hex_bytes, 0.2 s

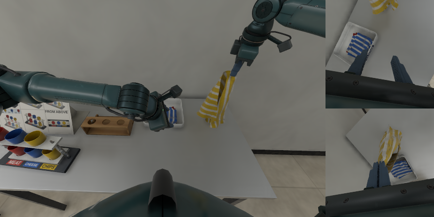R 281 224 450, 4 97 23, -41 23 -88, 2. L 19 336 312, 40 79 47, 23 41 -88, 54. Base. Head 0 43. Camera 583, 0 68 73, 100 0 0

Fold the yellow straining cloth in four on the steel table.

7A585073282F804644FFF85682C81E7F88586DC81D800800800800800
